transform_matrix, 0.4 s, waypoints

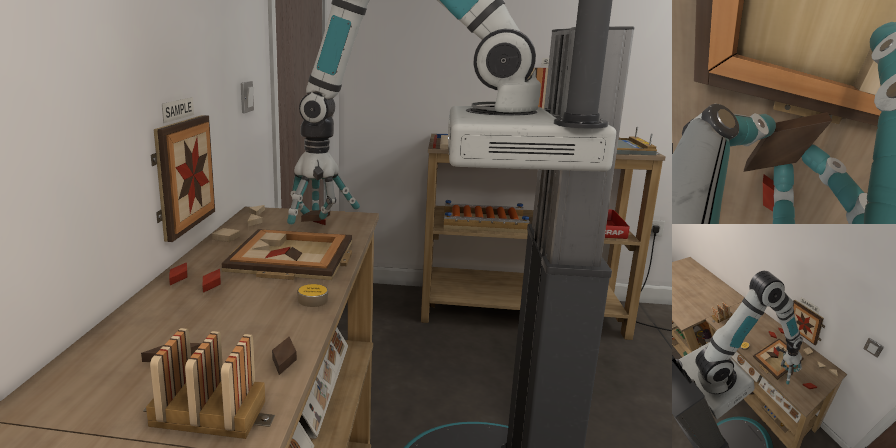R 476 -63 69, 3 -2 -100, 77 -64 3, 33, tips 0 -25 147, 97 -32 140, 14 20 147, -14 19 147, -101 -33 139. Base. Camera 185 1283 465, 17 -94 -30, -98 -18 0
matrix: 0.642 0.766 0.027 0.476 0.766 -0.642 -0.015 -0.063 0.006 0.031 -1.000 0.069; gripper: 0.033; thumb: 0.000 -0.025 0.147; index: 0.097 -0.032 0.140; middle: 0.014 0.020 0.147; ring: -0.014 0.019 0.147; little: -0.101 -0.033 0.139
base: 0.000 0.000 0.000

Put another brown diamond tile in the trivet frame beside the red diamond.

matrix: 0.831 0.555 0.041 0.512 0.556 -0.831 -0.027 0.018 0.019 0.045 -0.999 0.066; gripper: 0.018; thumb: 0.000 -0.020 0.144; index: 0.095 -0.031 0.142; middle: 0.010 0.015 0.145; ring: -0.011 0.015 0.145; little: -0.102 -0.034 0.139
